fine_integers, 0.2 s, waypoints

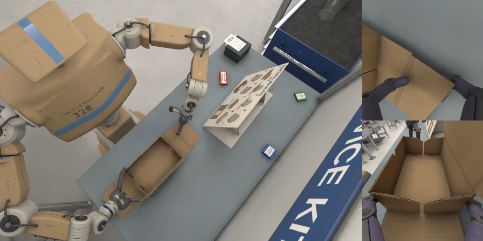R 396 -127 58, -9 84 -54, 98 -2 -20, 126, tips 0 -84 139, 0 82 140. L 351 212 19, -1 -37 -93, -46 83 -33, 45, tips 0 31 130, 0 -31 131. Base. Camera 601 -29 1049, -25 26 -93, 74 68 -1
39560,-12750,5830,-16741,-14644,-7010,12610,0,-8441,13934,0,8220,14032,35061,21212,1914,7044,-29099,5586,4525,0,3133,12970,0,-3052,13066,0,0,0

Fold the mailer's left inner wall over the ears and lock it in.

38460,-12714,4402,-16472,-15932,-8754,12610,0,-7520,14331,0,6704,14615,35947,16716,9091,2245,-30501,5477,4523,0,3111,12969,0,-3065,13036,-21,7,1
